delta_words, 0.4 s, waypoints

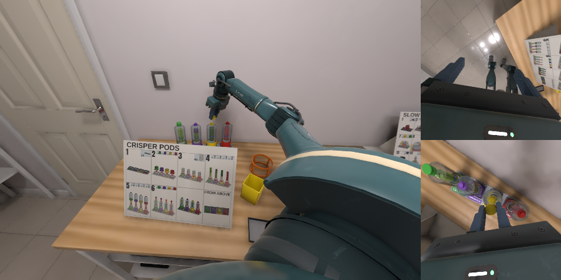R 16 330 673, -22 94 26, 74 -1 67, 24. L -469 186 92, 0 100 0, 75 0 66, 110. Base. Head -41 36. Camera 571, 0 58 81, 100 0 0

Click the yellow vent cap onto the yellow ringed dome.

R left 7 down 29 away 15 tipaway 0 close 10 L right 0 B500500500 E499500
